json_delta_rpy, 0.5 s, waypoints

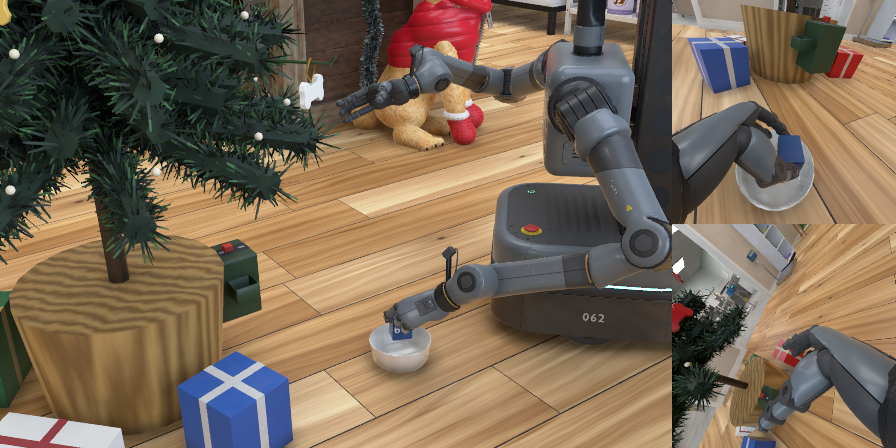R 573 -46 492, 40 91 -14, 86 -42 -29, 96, tips 17 -13 122, 29 106 124, 6 107 125, -18 107 121. L 418 306 102, 34 -58 -74, -81 -58 8, 24, tips 17 -19 124, 26 -74 125, 6 -45 63, -14 -42 57. Camera 201 1793 1030, 21 -88 -42, -98 -22 -4

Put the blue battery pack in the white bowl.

{"right": {"position": {"x": 0.0, "y": 0.0, "z": 0.1}}, "left": {"position": {"x": 3.3, "y": 2.8, "z": -41.4}, "rotation": {"roll": 0.0, "pitch": 0.0, "yaw": 0.1}, "grip": 0.09, "thumb": {"thumb_x": 8.2, "thumb_y": -41.3, "thumb_z": -15.2}, "index": {"index_x": -4.0, "index_y": 41.8, "index_z": -18.9}, "middle": {"middle_x": 0.0, "middle_y": -0.2, "middle_z": 0.5}, "ring": {"ring_x": 0.1, "ring_y": 0.0, "ring_z": -0.1}}}
